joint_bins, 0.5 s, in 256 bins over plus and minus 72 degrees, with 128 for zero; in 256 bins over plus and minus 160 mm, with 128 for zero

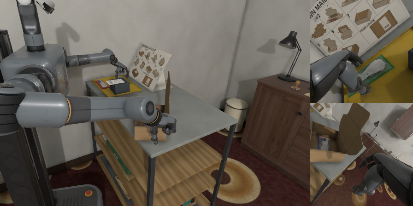R joints 9 108 -22 134 78 -25 24, 510 -271 967, 12 8 -99, 85 50 15, 39, tips 17 8 124, 27 84 125, 6 44 75, -13 40 67. L joints -17 65 22 87 64 -55 2, 439 695 858, 0 1 -100, -94 -33 0, 72, tips 17 -3 123, 28 -91 125, 6 -91 124, -13 -40 66. Torso joints 619. Base. Camera 307 -894 1447, 23 86 -46, 97 -23 5

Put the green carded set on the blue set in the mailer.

128 128 128 128 128 128 128 105 128 128 128 128 128 128 128 128 128 128 128 128 123 125 131 132 127 129 128 190 128 128 128 128 128 128 128 128 128 128 128 128 128 128 128 128
